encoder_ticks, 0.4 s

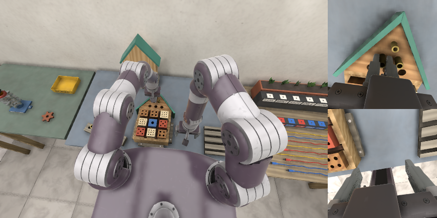R joints -24 28 47 108 0 -3 24, 299 -82 977, 0 0 -100, 0 -100 0, 94. L joints -7 67 23 57 -1 33 7, 541 134 918, 0 0 -100, 0 -100 0, 15. Torso joints 902. Base. Camera 10 8 1760, 49 5 -87, 11 -99 0
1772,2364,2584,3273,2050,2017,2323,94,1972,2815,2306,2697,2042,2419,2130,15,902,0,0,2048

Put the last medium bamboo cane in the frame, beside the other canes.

1772,2364,2584,3273,2050,2017,2323,94,1972,2826,2304,2688,2042,2417,2129,30,902,0,0,2048
